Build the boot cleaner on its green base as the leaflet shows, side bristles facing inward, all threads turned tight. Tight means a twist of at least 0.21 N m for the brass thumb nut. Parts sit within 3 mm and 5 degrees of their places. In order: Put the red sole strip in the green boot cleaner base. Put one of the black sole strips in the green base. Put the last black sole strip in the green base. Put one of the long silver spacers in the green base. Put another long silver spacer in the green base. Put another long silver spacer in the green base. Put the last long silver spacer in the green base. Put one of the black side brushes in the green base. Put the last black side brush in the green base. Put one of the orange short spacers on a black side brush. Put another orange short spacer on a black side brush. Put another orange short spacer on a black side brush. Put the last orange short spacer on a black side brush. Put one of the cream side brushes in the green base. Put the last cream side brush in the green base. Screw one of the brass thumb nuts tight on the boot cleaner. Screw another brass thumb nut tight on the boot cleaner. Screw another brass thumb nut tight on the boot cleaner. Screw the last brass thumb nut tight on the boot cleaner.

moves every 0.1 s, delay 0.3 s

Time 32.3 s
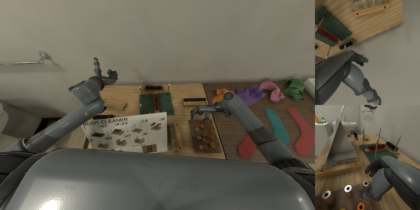C561 R568666315472585456416500554049t517514624i526579625m506579625r487540567e609601242 L433599363488479597468408476096t517513622i529394623m506393625r487460567e385588238 E504560

L522504493515509519500e494486515
L524507489515511518500e495486515
L526511485514514518500e495485515
L498500501500500499500
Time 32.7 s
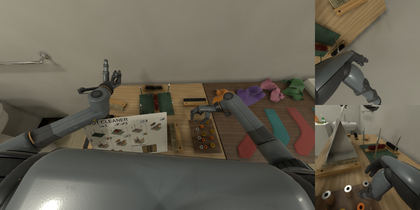C561 R568666315471585456416500554049t517514624i526579625m506579625r487540567e609601242 L442599362505459591493409459096t517513622i529394623m506393625r487460567e382583246 E504560

hold
hold
hold
R500499500 L499500500
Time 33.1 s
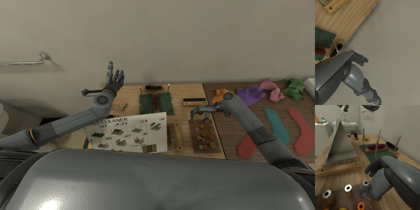C561 R567666315471585456416500554049t517514624i526579625m506579625r487540567e609601242 L446598361514452586498413451096t517513622i529394623m506393625r487460567e381581249 E504560

hold
L501499500500500501500
L507500502501503503500
L516500505501507507500
